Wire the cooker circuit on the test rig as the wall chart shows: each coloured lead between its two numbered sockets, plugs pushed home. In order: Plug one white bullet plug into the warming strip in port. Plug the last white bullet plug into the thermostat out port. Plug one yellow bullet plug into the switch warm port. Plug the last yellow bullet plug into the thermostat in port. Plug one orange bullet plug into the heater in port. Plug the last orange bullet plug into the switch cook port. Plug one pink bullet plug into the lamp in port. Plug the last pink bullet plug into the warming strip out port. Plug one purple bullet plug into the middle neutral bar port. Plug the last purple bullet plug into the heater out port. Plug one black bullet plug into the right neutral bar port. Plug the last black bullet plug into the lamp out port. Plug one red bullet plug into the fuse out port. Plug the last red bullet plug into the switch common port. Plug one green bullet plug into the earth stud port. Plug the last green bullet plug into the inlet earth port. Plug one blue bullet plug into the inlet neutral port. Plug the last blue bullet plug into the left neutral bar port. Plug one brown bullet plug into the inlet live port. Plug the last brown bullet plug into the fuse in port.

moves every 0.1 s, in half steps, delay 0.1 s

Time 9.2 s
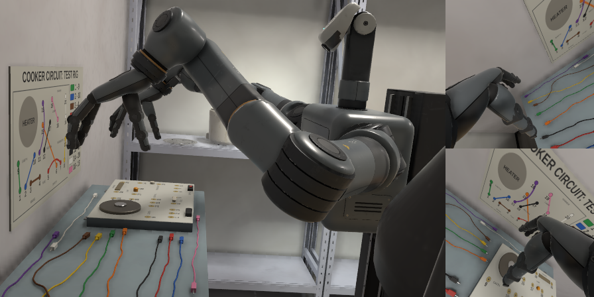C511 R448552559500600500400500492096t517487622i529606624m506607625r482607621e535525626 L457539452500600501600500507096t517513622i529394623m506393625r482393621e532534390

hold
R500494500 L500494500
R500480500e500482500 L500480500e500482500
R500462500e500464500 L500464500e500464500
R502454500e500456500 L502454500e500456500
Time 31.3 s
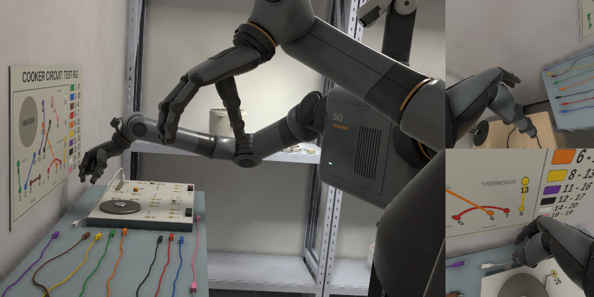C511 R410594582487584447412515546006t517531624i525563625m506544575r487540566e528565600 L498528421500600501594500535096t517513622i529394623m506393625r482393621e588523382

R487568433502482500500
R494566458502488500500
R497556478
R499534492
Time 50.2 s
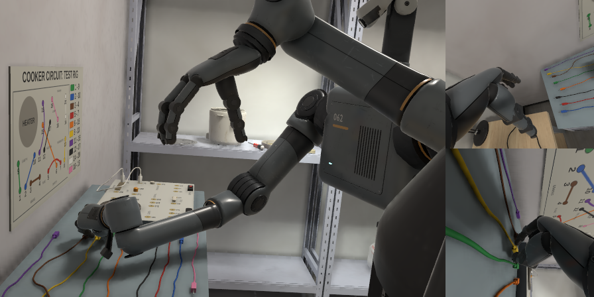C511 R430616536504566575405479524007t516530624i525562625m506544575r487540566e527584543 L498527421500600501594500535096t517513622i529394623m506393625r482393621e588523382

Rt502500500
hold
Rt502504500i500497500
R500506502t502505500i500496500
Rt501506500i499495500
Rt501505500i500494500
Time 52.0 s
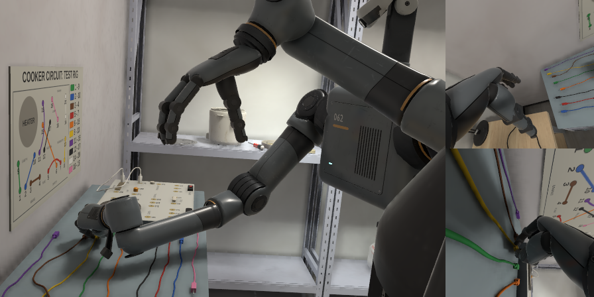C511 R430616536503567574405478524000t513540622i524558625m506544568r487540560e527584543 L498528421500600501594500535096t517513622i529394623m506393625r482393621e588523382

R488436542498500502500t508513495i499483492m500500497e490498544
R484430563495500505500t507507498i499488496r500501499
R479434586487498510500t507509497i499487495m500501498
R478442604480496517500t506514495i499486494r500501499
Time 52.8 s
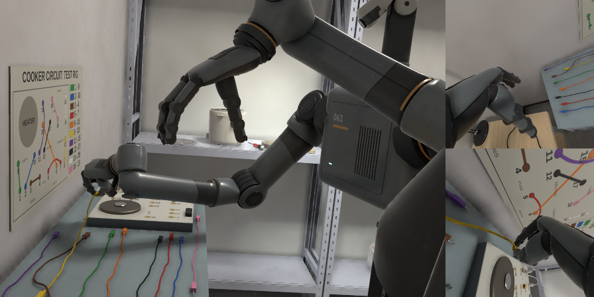C511 R421595568490580560408469526000t516537623i524557625m506545563r486543556e529586565 L498527421500600501594500535096t517513622i529394623m506393625r482393621e588523382

R480480620468496518500t505511496i499488495
R482486620466496519500t505514495i499486494e515492554
R484488621466498517500t505517494i499484493
R488490621464498515500t505519493i499482492
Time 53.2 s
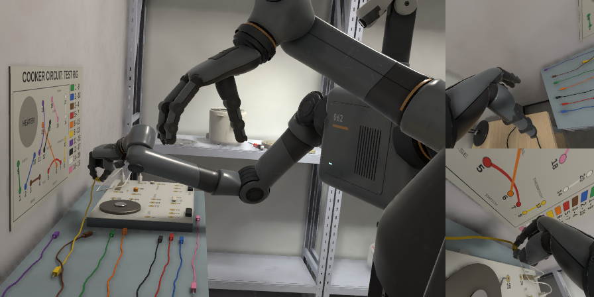C511 R416591593477589538412464531000t516536623i524557625m506545563r486543556e533585578 L498528421500600501594500535096t517513622i529394623m506393625r482393621e588523382

R490492622463498513500t505521492i498480490
R494494622463500511500t505523491i498478489
R500498621461500509500
R510500622461500507500e496456559
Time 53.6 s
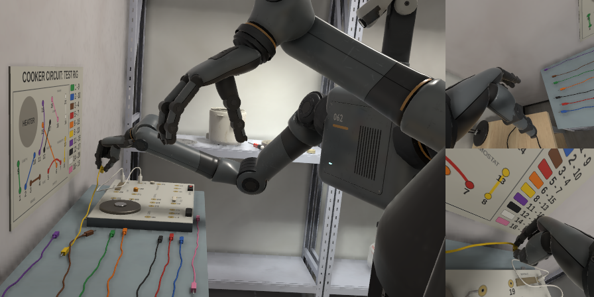C511 R413589619468594513415466540000t515537623i524556625m506545563r486543556e532580587 L498528421500600501594500535096t517513622i529394623m506393625r482393621e588523382

R523502622460502503500t507523491e498450561
R536502616460502501500
R556504603460502499500
R577506589462504499500
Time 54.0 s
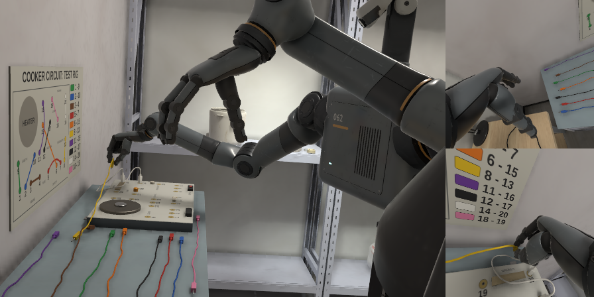C511 R416590644465592484416477549000t514538623i524556625m506545563r486543556e531570599 L498528421500600501594500535096t517513622i529394623m506393625r482393621e588523382

R594508570463504497500
R606508554465504495500
R614508539467504492500
R619510526471504492500
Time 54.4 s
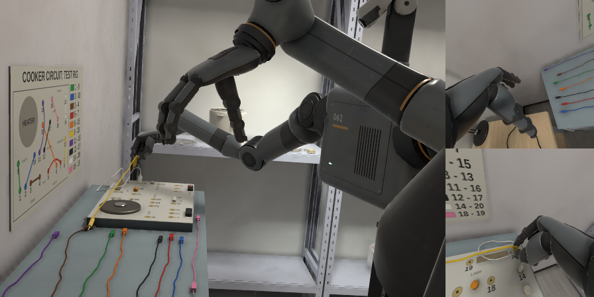C511 R436591659466585460417494556000t514538623i524556625m506545563r486543556e538567607 L498528421500600501594500535096t517513622i529394623m506393625r482393621e588523382

R617516516472502490500t508522491
R610522509474502489500
R594530505481502491500
R571536504485502492500
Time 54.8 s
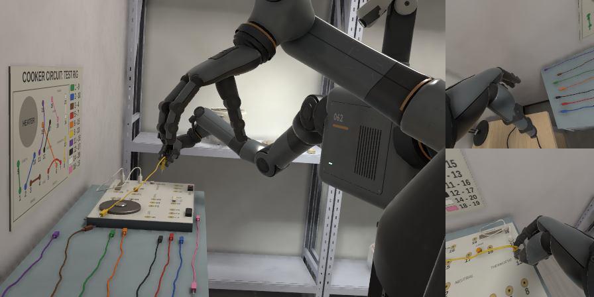C511 R461594663470578444419510558000t515537623i524556625m506545563r486543556e551573610 L498527421500600501594500535096t517513622i529394623m506393625r482393621e588523382

R540540501
R516540500t508519493i498481492
R504524499t508512496i499488495
Rt507510497i499490496
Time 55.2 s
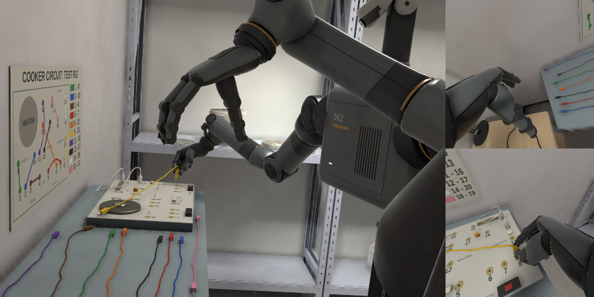C511 R471601664472575440420516558000t515537623i524556625m506545563r486543556e557576609 L498527421500600501594500535096t517513622i529394623m506393625r482393621e588523382

R500502500
hold
Rt503511497
hold
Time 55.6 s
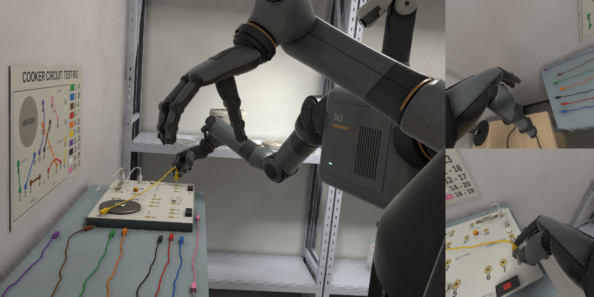C511 R471603664472575440420517558000t519536623i524558625m506545563r486543556e557576609 L498528421500600501594500535096t517513622i529394623m506393625r482393621e588523382

hold
R504500497503500508500
R507502495508500511500
R508506497505500507500
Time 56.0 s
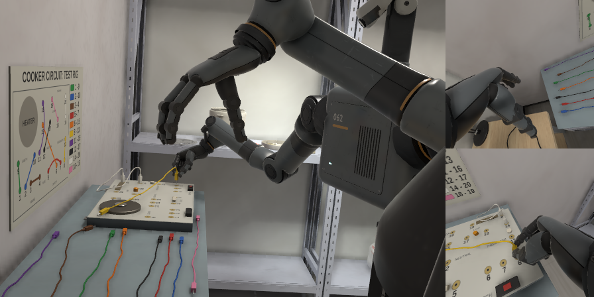C511 R471603664470575440420514558000t518536624i524558625m506545563r486543556e557577608 L498528421500600501594500535096t517513622i529394623m506393625r482393621e588523382

R504508499
R500510500t502511496
R498510500
R500506500
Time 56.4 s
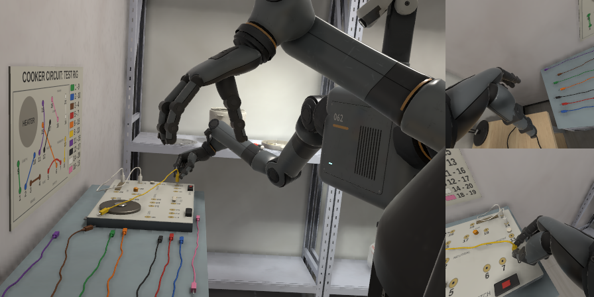C511 R472604664468575442419510558000t518536624i524558625m506545563r486543556e559579606 L498527421500600501594500535096t517513622i529394623m506393625r482393621e588523382

hold
hold
hold
R500504500502500500500t502512496i499488495
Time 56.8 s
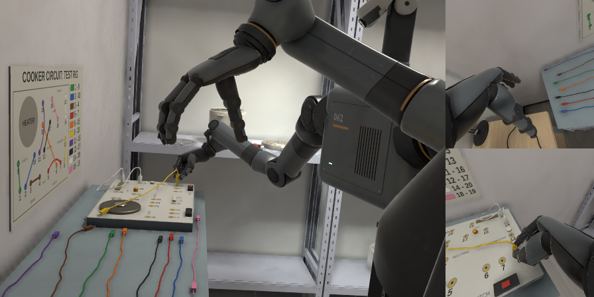C511 R472605664468575442419510558000t518536623i524558625m506545563r486543556e559579606 L498528421500600501594500535096t517513622i529394623m506393625r482393621e588523382

R498506498504500499500t502513496i499487495
R500512498t502515495i499485494
R500516498t503517494i499483493
R498520498t503520492i498480491
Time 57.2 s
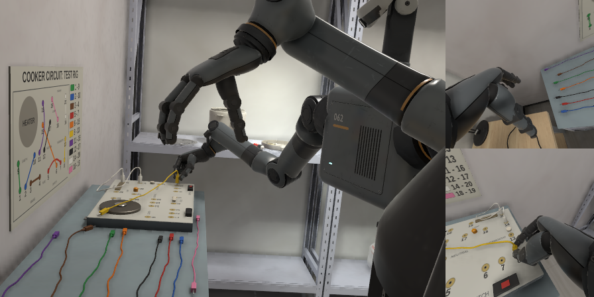C511 R472605663468576443419509558000t517537623i524557625m506545563r486543556e559580606 L498527420500600501594500535096t517513622i529394623m506393625r482393621e588523382

R496518499t504523491i498478490
R498520498500500498500t504525489i498476488
R498524498t505527488i498473486
R498526498
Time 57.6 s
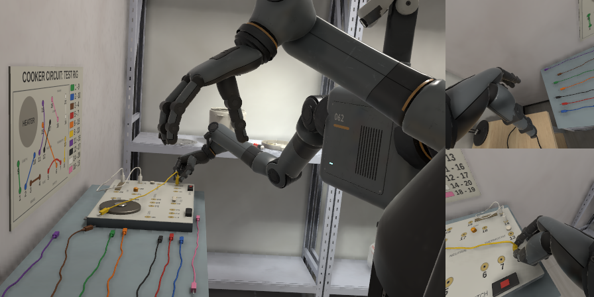C511 R472607663468576444419509558000t516538623i524557625m506545563r486543556e559580606 L498527420499600501594500535096t517513622i529394623m506393625r482393621e588523382

R497526496
R498522498
R500524498
hold
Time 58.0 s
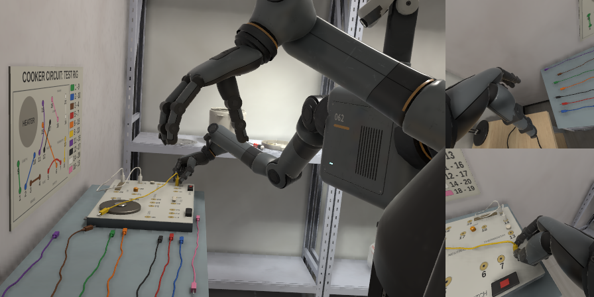C511 R472608663468576444419509559000t516538623i524557625m506545563r486543556e559580606 L498528420499600501594500535096t517513622i529394623m506393625r482393621e588523382

Rt504525489
R498518498
R498512498
R500508500
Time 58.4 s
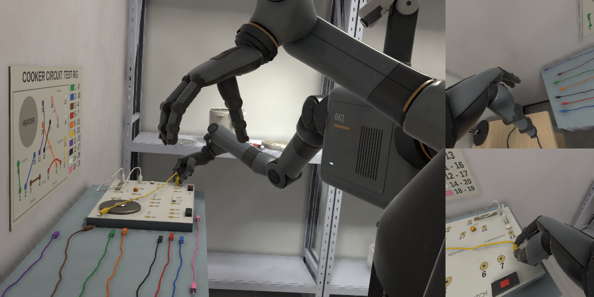C511 R471608663468576444419509559000t515538622i524557625m506545563r486543556e559580606 L498528420499600501594500535096t517513622i529394623m506393625r482393621e588523382

R500504500
R500504500
R500504500
hold
hold
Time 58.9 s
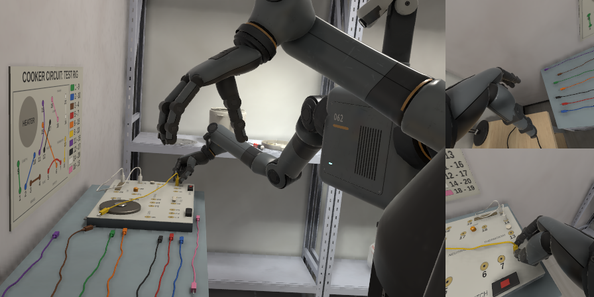C511 R471608663468576444419510558000t515538622i524557625m506545563r486543556e559580606 L498527420500600501594500535096t517513622i529394623m506393625r482393621e588523382

R500500500
hold
hold
hold
R500500500
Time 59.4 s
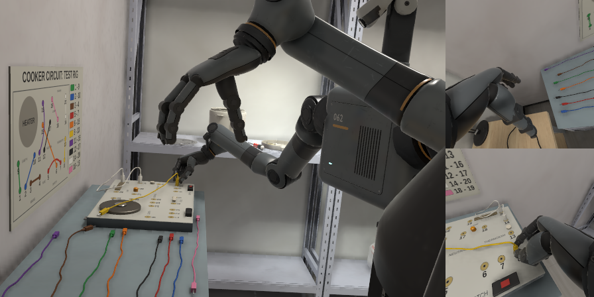C511 R471608663468576443419510558000t514539622i524557625m506545563r486543556e559580606 L498528421500600501594500535096t517513622i529394623m506393625r482393621e588523382

hold
Rt507525489
hold
Rt505518493i498480491
R500502502t501505498i499494498
R500504502t500499500i500501500
Ri500501500
Rt500499500i500501500
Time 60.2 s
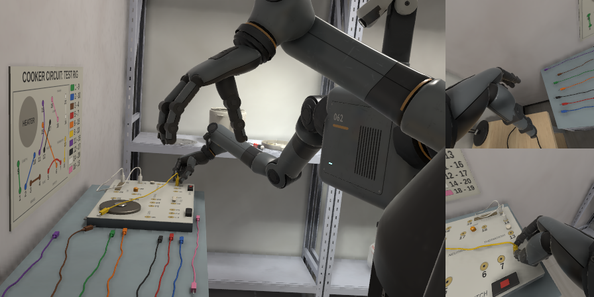C511 R471608663468576443419510558000t515537623i525558625m506545563r486543556e559580606 L498528420500600501594500535096t517513622i529394623m506393625r482393621e588523382

Rt500498500i500502500
Rt499496500i500503500
hold
Rt501497500m500499503r500499503
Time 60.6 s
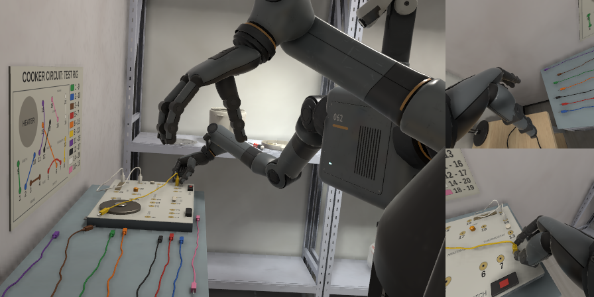C511 R472608663468576443419510558002t514534623i525561625m506545563r486543556e559580606 L498528421500600501594500535096t517513622i529394623m506393625r482393621e588523382

Rm500498507r500499505
Rt502498501m500498507r500500506
Rm500500506r500499506
R500494500t501499501m500501505r500499505
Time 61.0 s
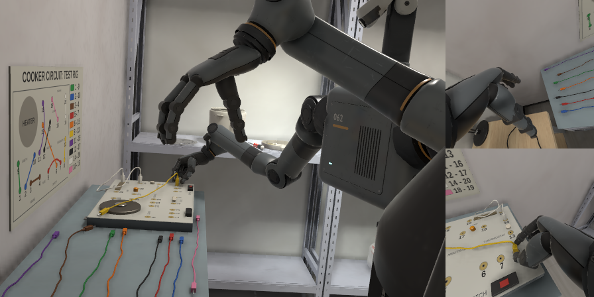C511 R472608663468576443419510558005t515531623i525563625m506543569r487542561e559580606 L498527421500600501594500535096t517513622i529394623m506393625r482393621e588523382

R500472502t501500500
R498446498t501500500m500500502
R487428478502498500500r500500501
R473424449502494498500
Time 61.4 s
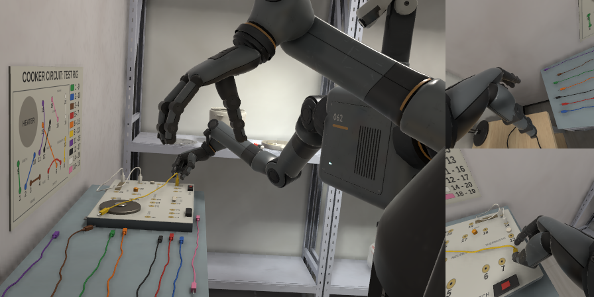C511 R471602663468576444419510558006t516531624i525563625m506544574r487541566e559579607 L498527421500600501594500535096t517513622i529394623m506393625r482393621e588523382

R457440419503490495500
R446460396503490495500
R442478385503490495500
R439486381503490495500
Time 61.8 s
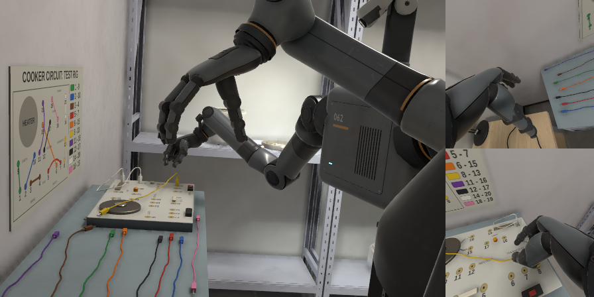C511 R463590647473579444417510554006t517530624i525563625m506544575r487541567e557581604 L498527421500600501594500535096t517513622i529394623m506393625r482393621e588523382

R439492381503490495500
R440496383503488495500
R442502383503488495500
R442504383503490495500
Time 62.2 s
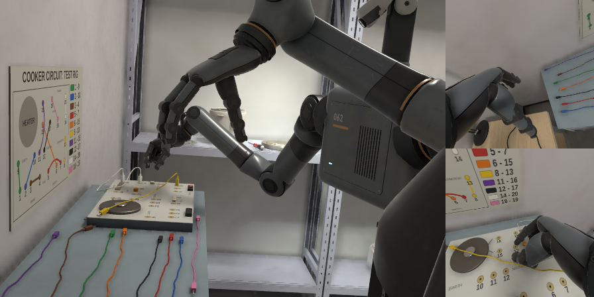C511 R452588625480581445414512549006t517530624i525563625m506544575r487541567e552585597 L498527421500600501594500535096t517513622i529394623m506393625r482393621e588523382

R441506381503490495500
R441510381503490495500
R442518385503490495500
R447526392504490497500
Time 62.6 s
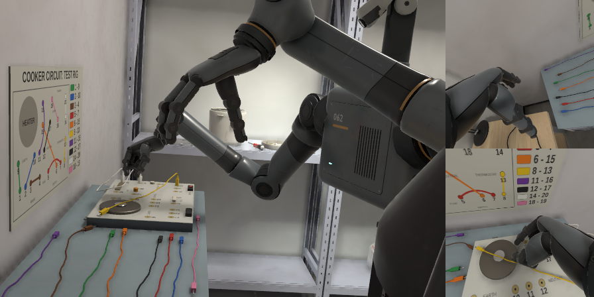C511 R439589595488583446410514542006t517530624i525563625m506544575r487541567e545586590 L498527421500600501594500535096t517513622i529394623m506393625r482393621e588523382

R457536405504490497500
R467544424502492498500
R481548452
R493544475
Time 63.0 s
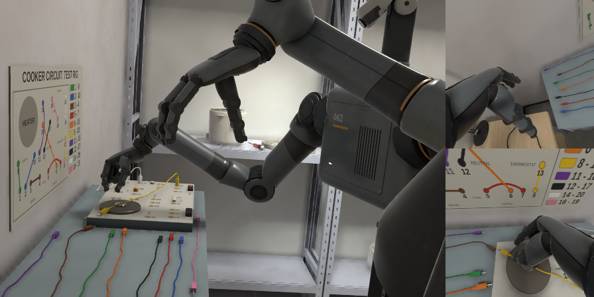C511 R429596575494585448408515535006t517530624i525563625m506544575r487541567e538586583 L498528421500600501594500535096t517513622i529394623m506393625r482393621e588523382

R499526490
R500508498
hold
hold
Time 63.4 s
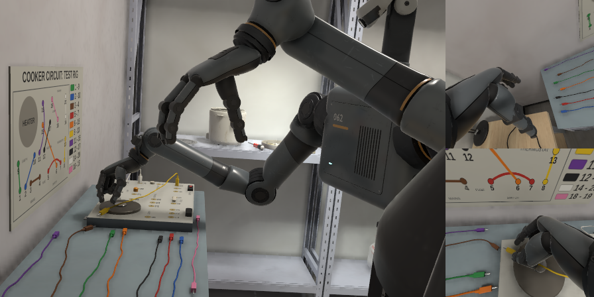C511 R428602571494585447408515535006t517530624i525563625m506544575r487541567e539588581 L498527421500600501594500535096t517513622i529394623m506393625r482393621e588523382

R506500499514526502500
R512498496527554502500
R513496492530560500500
R511496490528556496500
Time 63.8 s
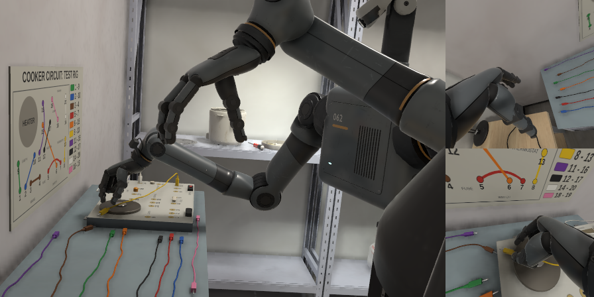C511 R429602571482590461419509558006t517530624i525563625m506544575r487541567e542590578 L498527421500600501594500535096t517513622i529394623m506393625r482393621e588523382

R505500493520538497500
R499502496510518499500
hold
R500498502
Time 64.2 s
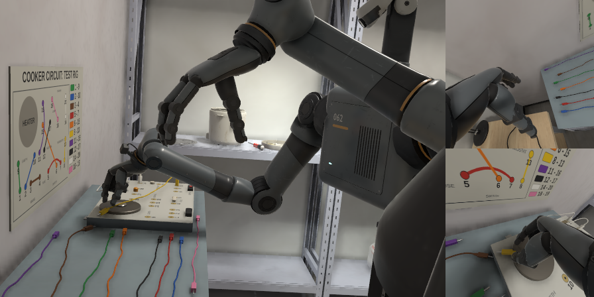C511 R430603571476594477435502576006t517530624i525563625m506544575r487541567e541592572 L498528420500600501594500535096t517513622i529394623m506393625r482393621e588523382

hold
hold
R497508494
R495518491
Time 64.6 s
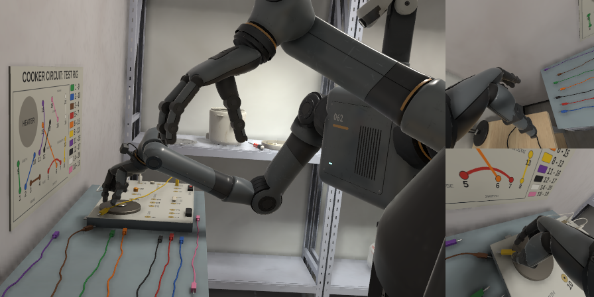C511 R430602571476594477435502576006t517530624i525563625m506544575r487541567e541592572 L498528421500600501594500535096t517513622i529394623m506393625r482393621e588523382

R494522489
R494520489
R497514492
R499512496
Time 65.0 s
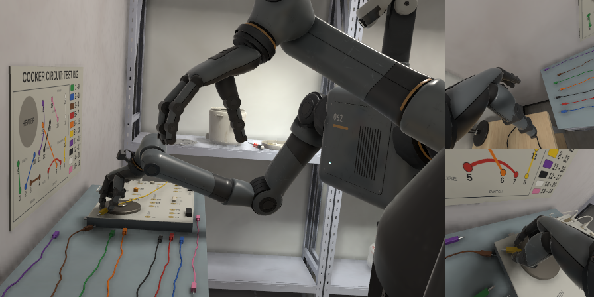C511 R429606569476594477435502576006t517530624i525563625m506544575r487541567e541592571 L498528421500600501594500535096t517513622i529394623m506393625r482393621e588523382

hold
hold
hold
Rt500505500i499494500
hold
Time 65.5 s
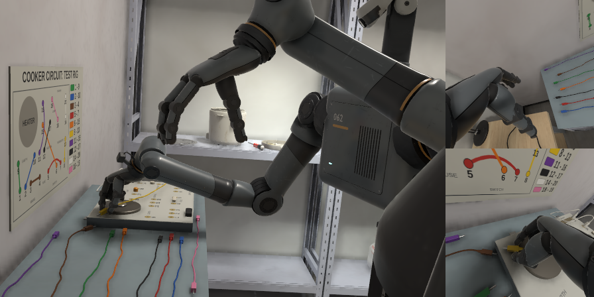C511 R429608568476594477435502576006t517530624i525563625m506544575r487541567e542592571 L498528421500600501594500535096t517513622i529394623m506393625r482393621e588523382

Rt500505500i499493499
Rt500501500
Rt501509497i499490496m500500499r500500499
Rt502518493i498482492m500500497r500500497
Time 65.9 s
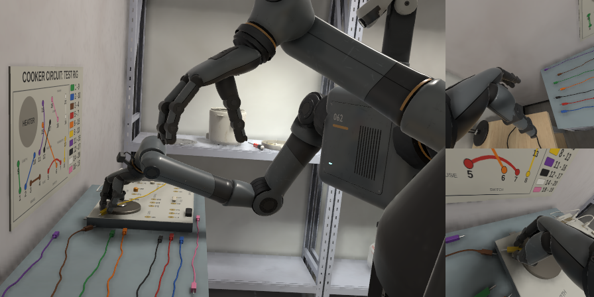C511 R429608568476594477435502576000t516534624i524557625m506544575r487541567e542592571 L498528421500600501594500535096t517513622i529394623m506393625r482393621e588523382

Rt503524490i498477489
Rm500500497r500500497
R500500502m500500497r500500497
Rt506521492m500500497r500500497
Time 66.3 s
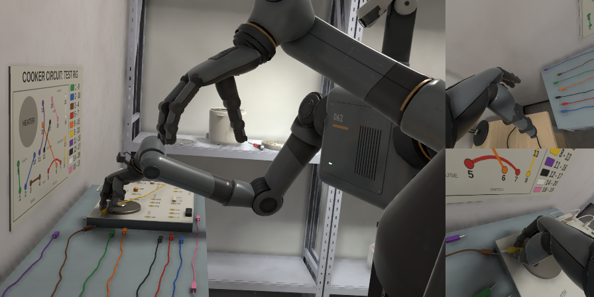C511 R429608568476594477435502576000t514537623i524555625m506544571r487541563e541592571 L498528420500600501594500535096t517513622i529394623m506393625r482393621e588523382

Rt507521492m500500497r500500497
hold
Rm500500497r500501497
hold
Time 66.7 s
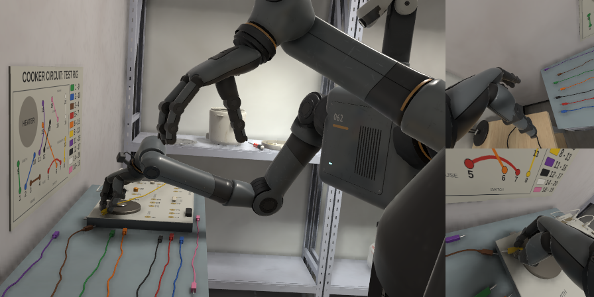C511 R429608568476594477435502576000t514536623i524555625m506544568r487541560e541592571 L498528420500600501594500535096t517513622i529394623m506393625r482393621e588523382

Rm500500497r500501498
R501488506
R502466512
R503448526501492496500t507522491m500501499r500501499
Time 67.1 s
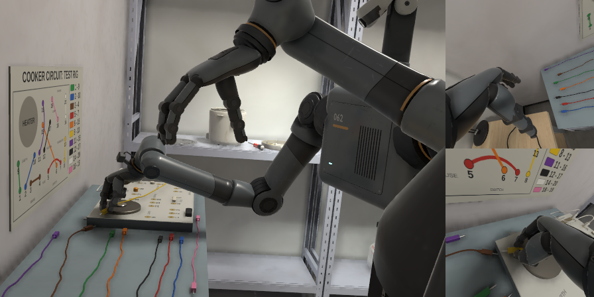C511 R429607568476594477435502576000t514536623i524555625m506544564r487542557e541592571 L498528420500600501594500535096t517513622i529394623m506393625r482393621e588523382

R506440544503480490500
R509440563506468483500
R512450573507458479500
R513460577509452479500
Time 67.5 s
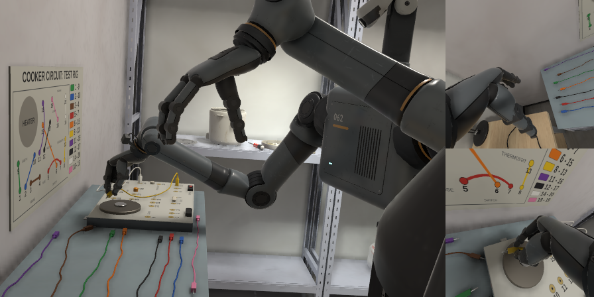C511 R430596578486596477426505567000t514537623i524556625m506545563r486543556e537588577 L498528421500600501594500535096t517513622i529394623m506393625r482393621e588523382

R513468579509450481500
R513474577512450482500
R514478577512450486500
R516482576513450490500
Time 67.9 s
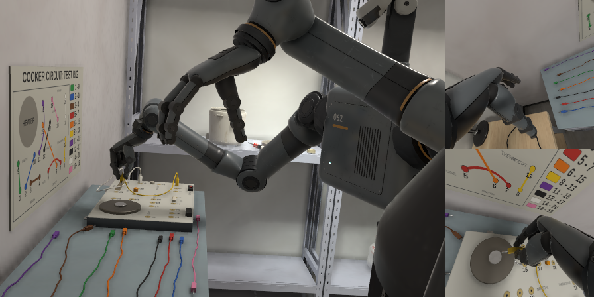C511 R433589595508598484408513536000t514537623i524556625m506545563r486543556e532579590 L498528421500600501594500535096t517513622i529394623m506393625r482393621e588523382

R516486576513448492500t508521492i498477489
R516488574514448498500
R518490574514448502500
R520494574513450506500
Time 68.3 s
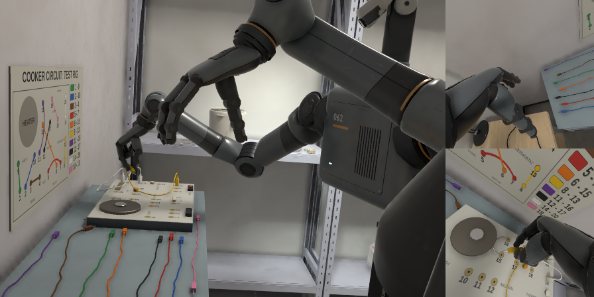C511 R437586612517599499401516500000t515537623i524556625m506545563r486543556e532571600 L498528421500600501594500535096t517513622i529394623m506393625r482393621e588523382

R522494574514450512500
R522498572512450516500
R524498571513450520500
R524502571511452525500
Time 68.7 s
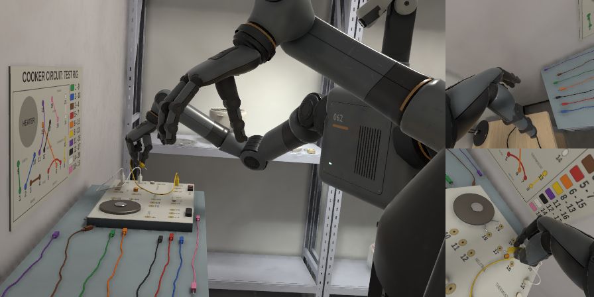C511 R441585628506599513407510464000t515536623i524556625m506545563r486543556e537567607 L498528421500600501594500535096t517513622i529394623m506393625r482393621e588523382

R524504573510454529500
R524508573508456529500
R526512571508458531500
R525520567507458535500
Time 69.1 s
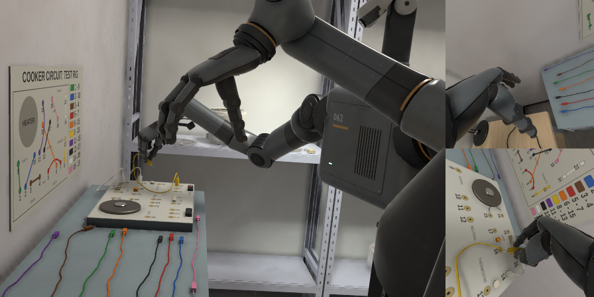C511 R445586644480596518424496435000t515536623i524556625m506545563r486543556e543565612 L498528421500600501594500535096t517513622i529394623m506393625r482393621e588523382

R523528565505460538500t508522491
R520538560505462536500
R516550546505466534500
R512552531503476526500
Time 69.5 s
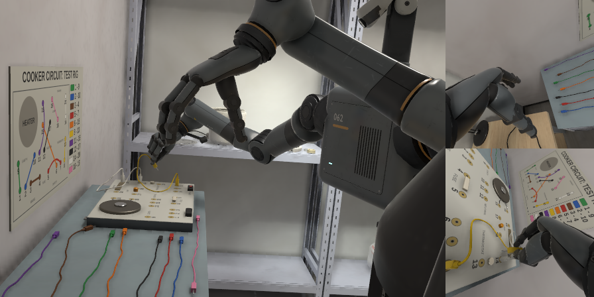C511 R449591658450586511450481415000t516536623i524556625m506545563r486543556e543562614 L498527421500600501594500535096t517513622i529394623m506393625r482393621e588523382

R506548515502490514500
R503534504
R502518500
R500506500
